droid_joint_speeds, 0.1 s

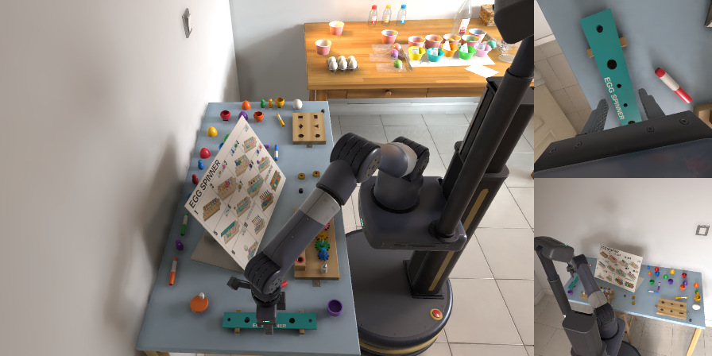R joints -48 61 48 0 71 46, 470 456 31, -1 0 -100, 3 -100 0, 57. Torso joints 417. Base. Camera 407 874 957, 8 -71 -70, -100 -6 -5

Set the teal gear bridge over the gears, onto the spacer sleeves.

[0.01, 0.07, -0.03, 0.00, -0.04, -0.01, 0.48, 0.000, 0.000, 0.000, 0.00]
